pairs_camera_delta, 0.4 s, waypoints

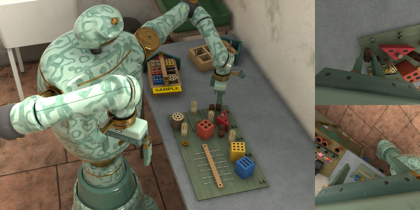R -81 125 1069, 1 74 67, -91 -27 31, 110. L 271 -26 1798, 2 74 67, -22 66 -72, 24. Base. Camera 1262, -2 -74 -67

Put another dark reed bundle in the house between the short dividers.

R: position x=+0 y=+0 z=+0 | L: position x=-2 y=-57 z=-49 rotation rx=+0.0 ry=+0.0 rz=-0.1 grip=-4 | base forward=+0 left=+0 turn_left=+0.0
